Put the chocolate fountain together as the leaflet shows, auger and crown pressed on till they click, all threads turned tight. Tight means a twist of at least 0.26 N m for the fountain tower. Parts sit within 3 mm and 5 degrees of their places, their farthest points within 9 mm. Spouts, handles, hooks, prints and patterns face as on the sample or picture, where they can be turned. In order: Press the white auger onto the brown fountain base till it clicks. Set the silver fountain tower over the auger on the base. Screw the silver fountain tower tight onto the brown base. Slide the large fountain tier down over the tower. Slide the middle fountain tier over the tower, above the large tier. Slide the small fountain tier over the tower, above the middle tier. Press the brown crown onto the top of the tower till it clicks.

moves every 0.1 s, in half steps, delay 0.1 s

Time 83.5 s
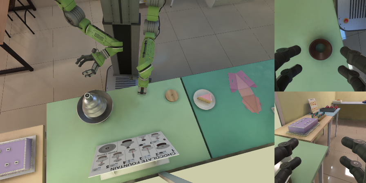C567 R420700373418517445444500583070t519457646i518543647m482542646r482457647e409667446 L515739361500600500512500599064t519540647i518460646m482460647r482540646e526678437

R500500500
R500502500
hold
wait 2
L500514502t500495500i500505500m500505500r500495500
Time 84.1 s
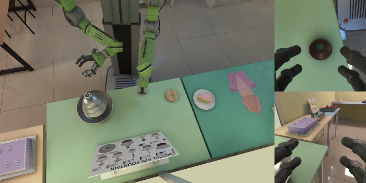C567 R420700373418517445444500583070t519457646i518543647m482542646r482457647e409667446 L515739361500600500512500599064t519540647i518460646m482460647r482540646e526678437

L500532500t500496500i500506500m500506500r500494500
L502552500t500498500i500502500m500502500r500498500
L502564500t500495500i500504500m500505500r500495500
L501558502t500490500i500509500m500509500r500491500
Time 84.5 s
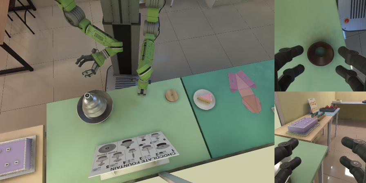C567 R420700373418517445444500583070t519457646i518543647m482542646r482457647e409667446 L515746361500600500512500599056t519537647i518464646m482464647r482536646e526679437

L500538502t500488500i500512500m500512500r500488500
L500516500t500492500i500508500m500508500r500492500
Lt500496499i500506499m500507499r500494499
L501500502t500498500i500501500m500502500r500499500
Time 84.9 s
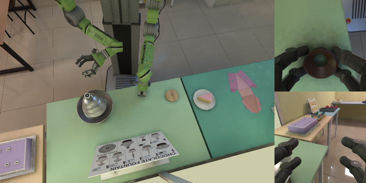C567 R420700373418517445444500583070t519457646i518543647m482542646r482457647e409667446 L515753361500600500512500599034t519525647i518475646m482475647r482525646e526681436

Lt500498500i500502500m500502500r500498500
Lt500494499i500507499m500508498r500493499
Lt500496500i500504500m500504500r500496500
Lt500496500i500504500m500499500r500496500
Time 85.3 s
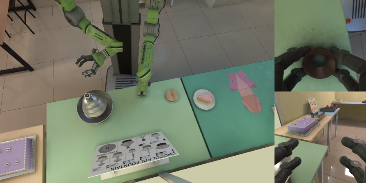C567 R420700373418517445444500583070t519457646i518543647m482542646r482457647e409667446 L515754361500600500512500599027t519521646i518478646m482479646r482521646e526681437

Lt500501501i500498501r500497501
Lt500501500m500499500
Lr500496500
Lt500495499i500505499m500505499r500496499
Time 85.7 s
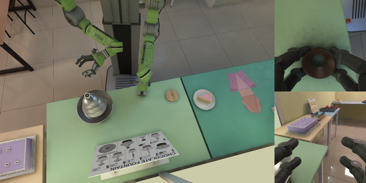C567 R420700373418517445444500583070t519457646i518543647m482542646r482457647e409667446 L515753361500600500512500599029t519522647i518477647m482477647r482519647e526681437

Lt500491497i500512496m500511497r500490496
Lt500488496i500516494m500515495r500487494
L500498500t500491497i500515495r500487495
L500488500
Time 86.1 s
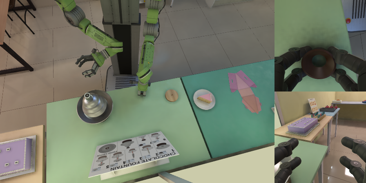C567 R420700373418517445444500583070t519457646i518543647m482542646r482457647e409667446 L515754361500600500512500599023t519518646i518479646m482480646r482516645e526681437

L500476502t500494498i500512496m500510497r500491497
L498458501
L494444499
L487438495500498500500t499493498i500513496r500490497
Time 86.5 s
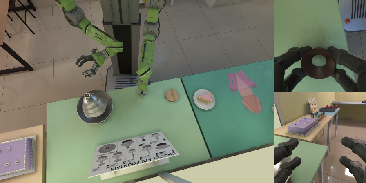C567 R420700373418517445444500583070t519457646i518543647m482542646r482457647e409667446 L514747361500600500512500599023t519518646i518479646m482480646r482516646e526680437

L476434488t499492497i500514495m500512496r500488496
L463426481502498500500t500491497i500516495m500514495r500487495
L452418476502496500500t500490497i500517495m500515495r500486495
L439414471500496500500
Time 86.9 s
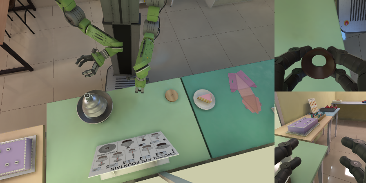C567 R420700373418517445444500583070t519457646i518543647m482542646r482457647e409667446 L509733358500600500510500599023t519518646i518479646m482480646r482516646e525677434

L431414469500496500500i500517494
L426418466500496500500
L421422462502494500500
L419426460502494500500e461458431
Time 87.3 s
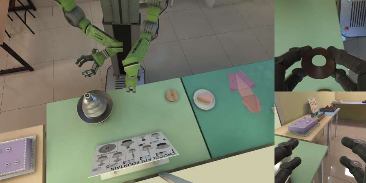C567 R420700373418517445444500583070t519457646i518543647m482542646r482457647e409667446 L494716351500600500507500600022t519518646i518479646m482480646r482516646e522670424

L419426460500494500500e456460434
L417426461500496502500
L417426461500494502500
L419426462500494502500
